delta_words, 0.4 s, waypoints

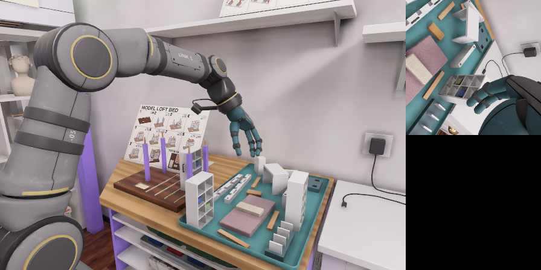R 108 203 589, 10 87 -48, 75 25 61, 51, tips 12 8 105, 20 71 106, 5 71 105. Base. Camera 438, 0 26 97, 100 2 0

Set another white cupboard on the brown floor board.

R right 51 down 4 away 2 tipaway 12 cw 26 tipright 4 close 1t500500500i500500500m500500500 B500500500
